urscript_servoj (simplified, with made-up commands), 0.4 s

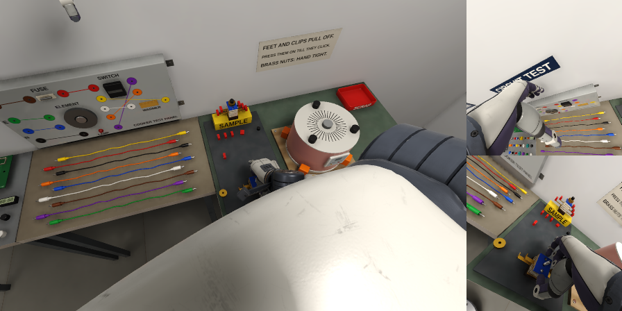R joints -28 48 -28 129 -14 -64 76, 301 -261 842, 0 4 -100, 95 -31 -1, 27, tips 16 18 107, 17 75 108, 7 45 63, -10 43 56, -22 42 51. L joints 99 8 -69 76 59 -98 61, 624 -35 1321, 0 0 -100, -100 0 0, 96, tips 15 12 123, 21 -106 124, 4 -106 125, -13 -107 122, -28 -104 102. Torso joints 830. Base. Head -34 60. Camera 105 -37 1524, 41 -28 -87, -56 -83 0
right: servoj([-0.4863, 0.8378, -0.4843, 2.2537, -0.2368, -1.1229, 1.3340])
right: rq_move(183)
right: set_thumb([0.016, 0.018, 0.107])
right: set_index([0.017, 0.075, 0.108])
right: set_middle([0.007, 0.045, 0.063])
right: set_ring([-0.010, 0.043, 0.056])
right: set_little([-0.022, 0.042, 0.051])
left: servoj([1.7272, 0.1310, -1.2130, 1.3260, 1.0269, -1.7032, 1.0700])
left: rq_move(0)
left: set_thumb([0.015, 0.012, 0.123])
left: set_index([0.021, -0.106, 0.124])
left: set_middle([0.004, -0.106, 0.125])
left: set_ring([-0.013, -0.107, 0.122])
left: set_little([-0.028, -0.104, 0.102])
set_torso([0.830])
set_base([0.000, 0.000, 0.0000])
set_head([-0.5943, 1.0521])

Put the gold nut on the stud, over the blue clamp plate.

right: servoj([-0.4535, 0.8197, -0.5044, 2.2868, -0.2334, -1.1720, 1.2919])
right: rq_move(204)
right: set_thumb([0.017, 0.023, 0.106])
right: set_index([0.017, 0.070, 0.108])
right: set_middle([0.006, 0.044, 0.074])
right: set_ring([-0.010, 0.041, 0.066])
right: set_little([-0.021, 0.039, 0.059])
set_base([0.000, 0.000, -0.0001])
set_head([-0.5962, 1.0503])
